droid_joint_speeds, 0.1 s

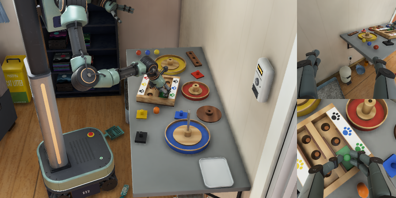R joints -17 46 108 48 -59 79, 445 -384 56, 43 15 -89, 37 -93 2, 16, tips 0 -17 145, 12 16 146, -12 16 146. L joints -8 44 85 119 -52 -4, 516 335 138, 61 -72 -34, -78 -62 -8, 126, tips 0 75 145, 12 -74 147, -12 -74 147. Torso joints 824. Base. Camera -224 -1722 1213, 31 71 -63, 92 -40 0

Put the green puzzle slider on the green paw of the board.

[0.00, -0.01, 0.01, -0.02, -0.01, 0.01, 0.84, 0.000, -0.012, 0.001, 0.000, 0.012, 0.000, 0.000, 0.000, 0.000, 0.00, 0.00, 0.00, 0.00, 0.00, 0.00, 0.00, 0.000, 0.000, 0.000, 0.000, 0.000, 0.000, 0.000, 0.000, 0.000, 0.000, 0.000, 0.000, 0.00]
